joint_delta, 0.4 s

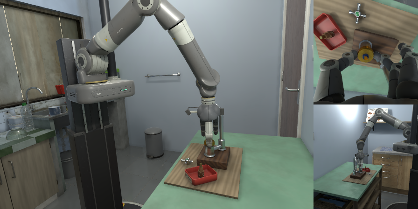R joints -19 54 26 104 -51 36 -63, 468 339 119, 0 1 -100, -58 82 1, 42, tips 0 -34 176, 30 95 176, 0 31 178, -30 107 171. Torso joints 892. Base. Camera 980 -363 473, -77 61 -20, 63 77 -8

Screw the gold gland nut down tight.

R552525567497403546128506t500497500m500503500r500500500 B500500500
